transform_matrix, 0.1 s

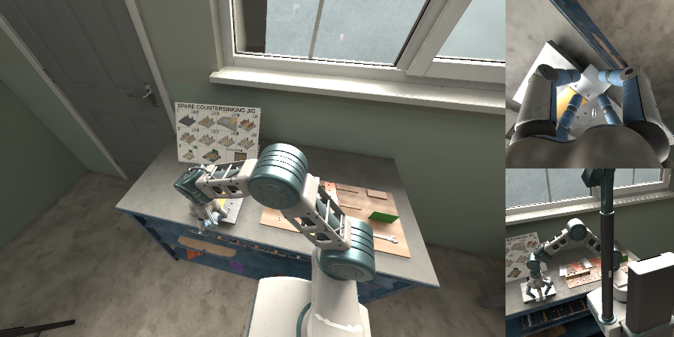R 332 429 47, 16 0 -99, 0 100 0, 50, tips 0 -34 157, 34 0 157, 0 35 158, -34 0 157. Base. Camera 17 182 728, 65 16 -74, 24 -97 0
matrix: -0.988 -0.001 0.157 0.332 -0.001 1.000 0.002 0.429 -0.157 0.002 -0.988 0.047; gripper: 0.050; thumb: 0.000 -0.034 0.157; index: 0.034 0.000 0.157; middle: 0.000 0.035 0.158; ring: -0.034 0.000 0.157
base: 0.000 0.000 0.000

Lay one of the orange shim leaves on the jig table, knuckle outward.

matrix: -0.988 -0.001 0.157 0.333 -0.001 1.000 0.002 0.429 -0.157 0.002 -0.988 0.054; gripper: 0.063; thumb: 0.000 -0.046 0.157; index: 0.046 0.000 0.157; middle: 0.000 0.047 0.158; ring: -0.046 0.000 0.157
